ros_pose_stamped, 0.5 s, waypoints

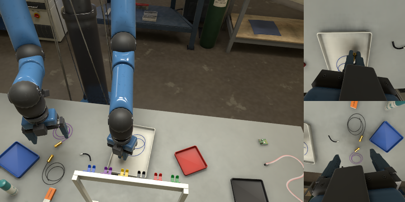R 565 -141 131, 0 0 -100, 0 -100 0, 94. L 644 98 36, 3 -2 -100, -58 -82 0, 10. Base. Camera 1026 79 815, -61 19 -77, 24 97 5
right_pose: {position: {x: 0.5651, y: -0.1407, z: 0.1310}, orientation: {x: 1.000, y: 0.000, z: 0.000, w: 0.000}}
right_gripper: {position: 0.0940}
left_pose: {position: {x: 0.6441, y: 0.0982, z: 0.0362}, orientation: {x: 0.953, y: -0.302, z: 0.018, w: 0.007}}
left_gripper: {position: 0.0104}
base: {forward: 0.0000, left: 0.0000, turn_left: 0.000}

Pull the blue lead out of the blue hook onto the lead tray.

right_pose: {position: {x: 0.5643, y: -0.1403, z: 0.1315}, orientation: {x: 1.000, y: 0.000, z: 0.000, w: 0.000}}
left_pose: {position: {x: 0.6461, y: 0.1019, z: 0.0249}, orientation: {x: 0.953, y: -0.302, z: 0.016, w: 0.004}}
left_gripper: {position: 0.0001}
base: {forward: 0.0001, left: 0.0000, turn_left: 0.000}
